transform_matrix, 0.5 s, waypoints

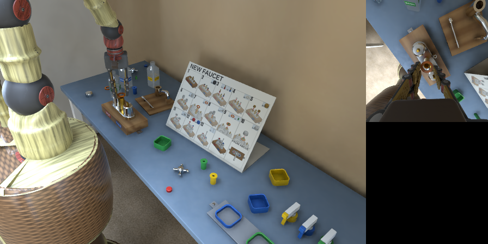R 421 228 147, 0 0 -100, 86 -50 0, 34. Base. Camera -101 -818 809, 52 62 -59, 77 -64 0
matrix: 0.503 0.864 0.000 0.421 0.864 -0.503 -0.002 0.228 -0.002 0.001 -1.000 0.147; gripper: 0.034
base: 0.000 0.000 0.000

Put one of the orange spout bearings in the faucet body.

matrix: 0.499 0.867 0.000 0.420 0.867 -0.499 -0.006 0.227 -0.005 0.003 -1.000 0.140; gripper: 0.024
